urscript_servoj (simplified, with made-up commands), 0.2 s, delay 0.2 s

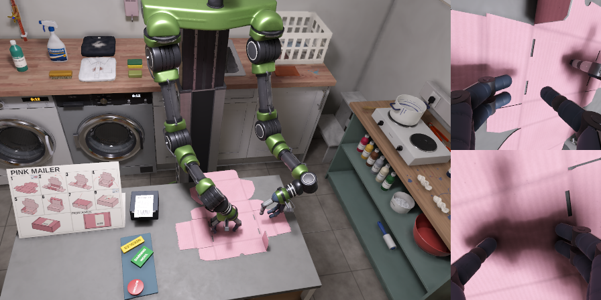R joints -12 18 76 36 -77 112, 584 -49 19, 0 -1 -100, -23 -97 1, 71, tips 0 -45 145, 12 43 147, -12 43 147. L joints 11 18 74 68 -100 88, 575 147 68, 2 -47 -88, 1 -88 47, 34, tips 0 26 146, 12 -25 147, -12 -25 147. Torso joints 709. Base. Camera 1364 -410 1354, -66 27 -70, 28 95 9
right: servoj([-0.2103, 0.3183, 1.3239, 0.6303, -1.3499, 1.9624])
right: rq_move(112)
right: set_thumb([0.000, -0.045, 0.145])
right: set_index([0.012, 0.043, 0.147])
right: set_middle([-0.012, 0.043, 0.147])
left: servoj([0.1879, 0.3225, 1.2854, 1.1900, -1.7392, 1.5281])
left: rq_move(186)
left: set_thumb([0.000, 0.026, 0.146])
left: set_index([0.012, -0.025, 0.147])
left: set_middle([-0.012, -0.025, 0.147])
set_torso([0.709])
set_base([0.000, 0.000, 0.0000])

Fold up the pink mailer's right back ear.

right: servoj([-0.2084, 0.3181, 1.3049, 0.6349, -1.3381, 1.9479])
right: rq_move(110)
right: set_thumb([0.000, -0.045, 0.146])
right: set_middle([-0.012, 0.046, 0.147])
left: servoj([0.2954, 0.1284, 1.4714, 1.1961, -1.8402, 1.5093])
left: rq_move(185)
left: set_thumb([0.000, 0.027, 0.145])
left: set_index([0.012, -0.025, 0.146])
left: set_middle([-0.012, -0.026, 0.147])
set_base([0.000, 0.000, 0.0001])
